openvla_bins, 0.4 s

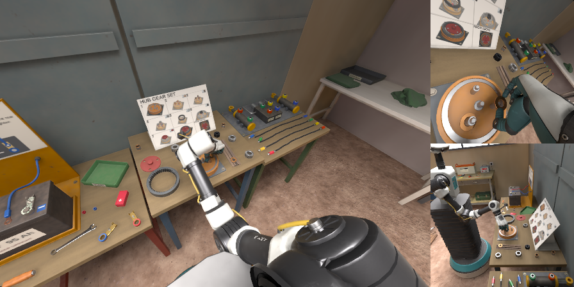R -20 61 768, -4 70 71, 43 -63 64, 15, tips 17 25 107, 17 66 109, 6 44 64, -10 43 57, -22 41 52. Base. Camera 662, 3 -70 -72

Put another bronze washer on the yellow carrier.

128 134 135 128 128 128 2 128 128 128 128 128 128 128 128 128 128 128 128 128 128 128 128 128 128
